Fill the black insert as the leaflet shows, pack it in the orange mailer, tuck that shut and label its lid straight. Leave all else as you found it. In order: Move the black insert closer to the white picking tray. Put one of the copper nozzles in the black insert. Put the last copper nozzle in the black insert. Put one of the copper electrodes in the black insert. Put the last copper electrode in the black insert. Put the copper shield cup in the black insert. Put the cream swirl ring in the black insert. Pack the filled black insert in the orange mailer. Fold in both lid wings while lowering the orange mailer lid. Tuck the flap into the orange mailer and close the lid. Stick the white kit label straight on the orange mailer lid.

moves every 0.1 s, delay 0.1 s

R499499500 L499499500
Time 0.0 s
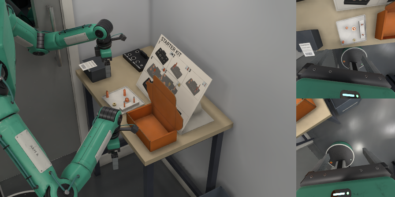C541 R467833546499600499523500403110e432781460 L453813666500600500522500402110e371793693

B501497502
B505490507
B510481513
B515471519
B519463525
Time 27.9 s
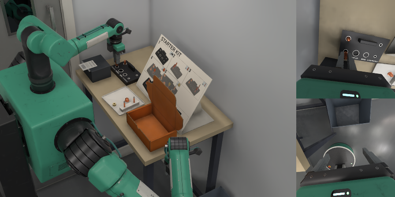C541 R531862536500600499556499417110e528810443 L461849728500600500555500416011e394792663

hold
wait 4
L500500499
L501502500
L501503499
L501504499
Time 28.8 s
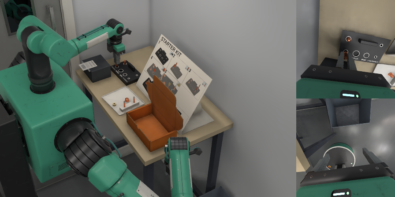C541 R531862536500600499556500417110e528810444 L461849728500600500555500416011e394792663

L500504498
L499503498
hold
hold
L500499499
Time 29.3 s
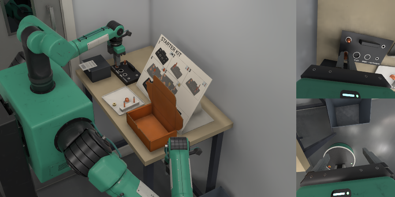C541 R531862536500600499556500417110e528810444 L461852728500600500555500416011e395793663

hold
hold
L500504499
L499509498
L499507498
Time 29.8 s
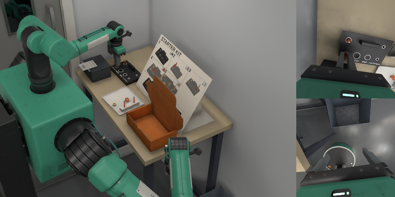C541 R531862536500600499556500417110e528810444 L461853728500600500555500416011e395793663

L499501499500500500510
hold
hold
L500498499
hold
hold
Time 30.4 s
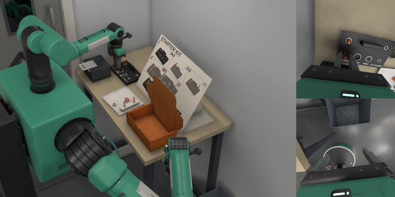C541 R531862536500600499556500417110e528810444 L461855728500600499554500416021e396794662

hold
L500487498
L500476496
L504469486
L508471473
L512480462
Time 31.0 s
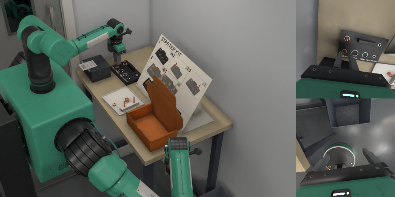C541 R531862536500600499556499417110e528810444 L462847726500600500555500416021e393793663

L515490454500500500504
L517497450
L517499449e498512493
L517500449e501511493
L516500449
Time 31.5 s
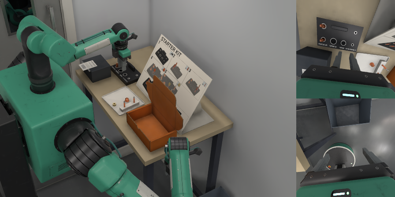C541 R531862536499600499556500417110e528810444 L470841702500600500555500416025e388798660

L517500450
L517500450
L517500450500500501500
L516500450e511504497
L516499452e509495504
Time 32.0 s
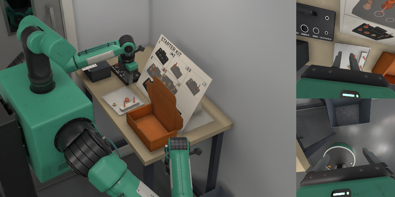C541 R531862536500600499556500417110e528810444 L480841675500600500555500416025e391806655

L514500456e511496503
L510505469e509502498
L506509482
L502507492
hold
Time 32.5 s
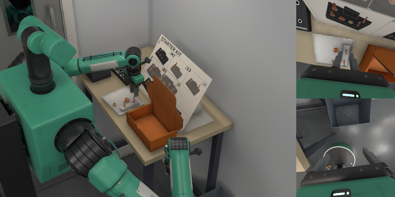C541 R531862536499600499556500417110e528810444 L486843655500600500555500416025e395805655

hold
hold
hold
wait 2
L498508499500500500494
L497517499
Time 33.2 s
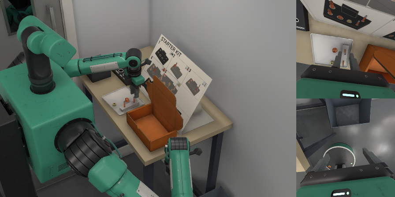C541 R531862536499600499556500417110e528811444 L486844655500600500555500416025e395806655

L497519499
L499516499
L500509499
hold
hold
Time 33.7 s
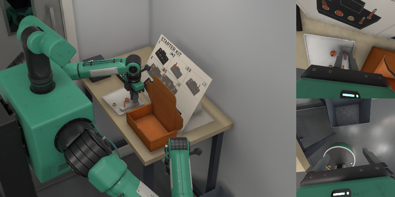C541 R531862536499600499556500417110e528811444 L486853655500600500555500416019e394808653

L499499499500500499480
hold
L499499500
hold
hold
hold
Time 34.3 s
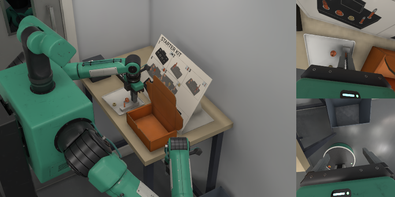C541 R531862536499600499556500417110e528811444 L486853655500600500555500416005e393808653

L499488500
L499475502
L500467510
L500466521500501500500
L500475535500502500500
